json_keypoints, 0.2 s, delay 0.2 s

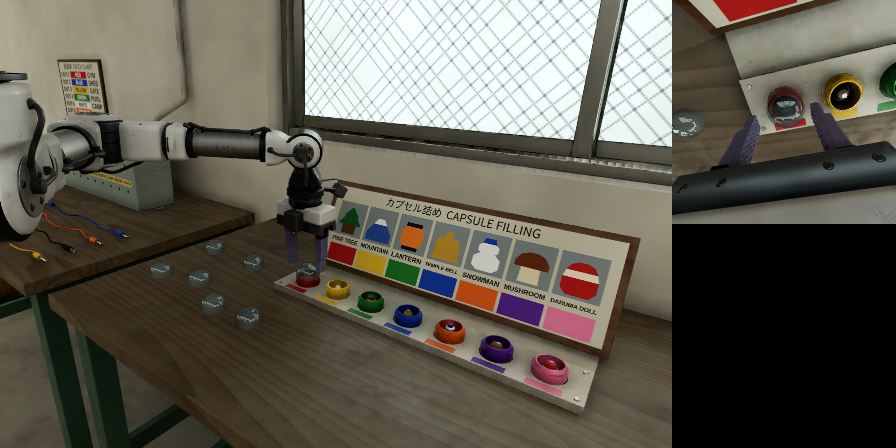R 732 6 59, 2 0 -100, 2 -100 0, 62. Base. Camera 137 -526 416, 75 58 -33, 62 -79 2
{"arm": {"points": [730.3, 5.5, 179.2, 731.3, 47.0, 59.3, 732.9, -35.3, 59.1]}, "base": [0.0, 0.0, 0.000]}

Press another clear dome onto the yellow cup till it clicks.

{"arm": {"points": [689.9, 78.8, 199.1, 690.5, 120.5, 79.3, 692.1, 38.1, 78.9]}, "base": [0.1, 0.0, 0.000]}
